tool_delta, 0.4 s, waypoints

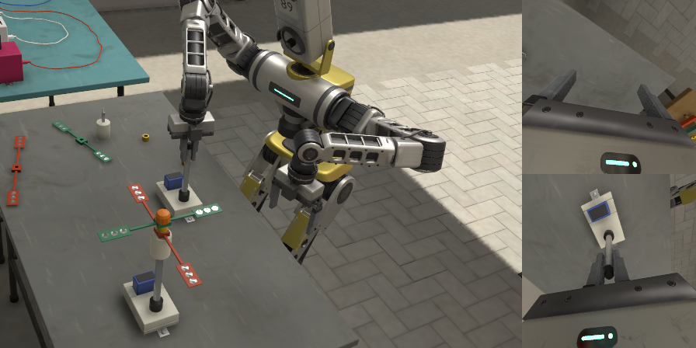R -45 990 1385, 0 100 0, 93 0 37, 15. L 226 995 1193, 0 100 0, 73 0 -68, 110. Base. Camera 1177, 9 59 80, 99 -15 0

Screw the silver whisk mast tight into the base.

R499501500500500442517 L500500500 B500500500
